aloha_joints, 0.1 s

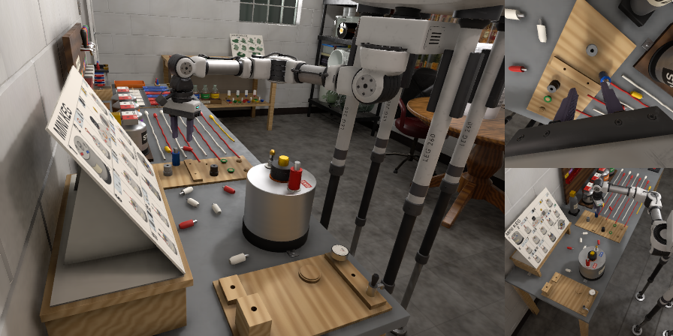R joints 87 87 -87 86 87 -92 -33, 657 -399 132, 1 0 -100, 53 -85 1, 44. Torso joints 656. Base. Camera 1104 533 518, -57 -70 -43, -80 60 7
[1.514, 1.518, -1.517, 1.499, 1.511, -1.612, -0.580, 0.40, 0.656, 0.000, 0.000, 0.000]

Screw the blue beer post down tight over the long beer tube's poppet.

[1.495, 1.500, -1.535, 1.402, 1.485, -1.583, -0.815, 0.40, 0.657, 0.000, 0.000, 0.000]
